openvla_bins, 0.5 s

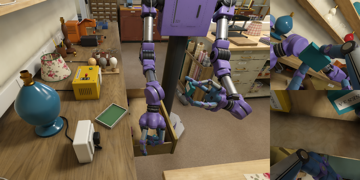R 73 285 723, -8 100 0, 84 6 -54, 0, tips 0 35 115, 115 0 176, 0 -7 138, -50 0 179. L 273 -3 718, -92 -37 -10, 36 -77 -53, 39, tips 0 28 178, 116 0 177, 0 -30 178, -116 0 177. Camera 736, 3 -80 -60

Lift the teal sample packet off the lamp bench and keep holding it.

112 119 135 128 128 128 0 128 128 128 128 128 128 128 128 128 128 128 128 128 128 128 128 128 128 31 128 128 128 128 128 128 128 128 128 128 128 128
